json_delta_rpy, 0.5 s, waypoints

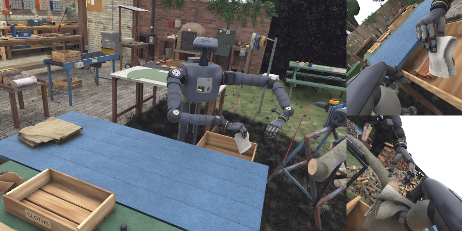R 451 208 854, 36 55 -75, 41 63 66, 5, tips 22 31 125, 22 53 126, 5 48 125, -12 47 122, -27 49 109. L 521 358 882, 9 -24 -97, -35 90 -26, 52, tips 15 -13 124, 21 -80 125, 4 -81 125, -12 -81 122, -28 -83 109. Base. Camera 1848 -765 1621, -88 28 -38, 26 96 9

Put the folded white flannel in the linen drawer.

{"right": {"position": {"x": -4.4, "y": 5.3, "z": -40.9}, "rotation": {"roll": -1.3, "pitch": 0.7, "yaw": 4.0}, "grip": 0.00, "thumb": {"thumb_x": -0.9, "thumb_y": 46.5, "thumb_z": -24.2}, "index": {"index_x": -4.0, "index_y": -28.7, "index_z": -15.2}, "middle": {"middle_x": 0.0, "middle_y": -10.8, "middle_z": -6.1}, "ring": {"ring_x": 0.3, "ring_y": 0.5, "ring_z": -0.2}, "little": {"little_x": -0.4, "little_y": 0.7, "little_z": 0.0}}, "left": {"position": {"x": -0.1, "y": 0.0, "z": 0.0}, "thumb": {"thumb_x": 0.1, "thumb_y": 0.7, "thumb_z": 0.0}, "index": {"index_x": 0.0, "index_y": 0.2, "index_z": 0.0}, "middle": {"middle_x": -0.1, "middle_y": -0.4, "middle_z": 0.1}, "ring": {"ring_x": 0.0, "ring_y": -0.2, "ring_z": 0.0}}}
